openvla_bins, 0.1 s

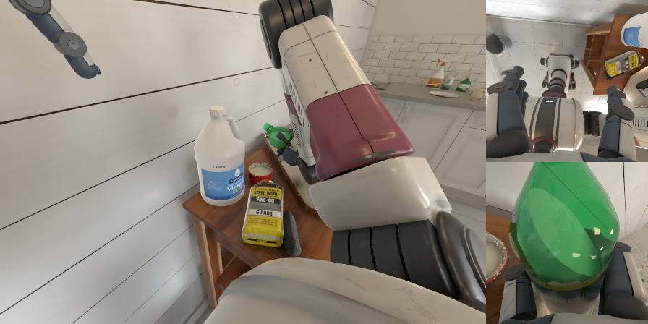R 156 -71 721, -15 -37 92, 61 -77 -21, 32, tips 0 -26 143, 23 23 145, 0 24 145, -23 25 145. L -200 -65 138, 0 84 54, 61 -43 66, 126, tips 0 76 145, 23 -74 147, 0 -74 147, -23 -74 147. Camera 464, 0 -84 -54

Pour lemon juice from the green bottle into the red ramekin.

125 124 125 126 117 142 35 128 128 128 128 128 128 128 128 128 128 128 128 128 128 128 128 128 128 255 128 128 128 128 128 128 128 128 128 128 128 128
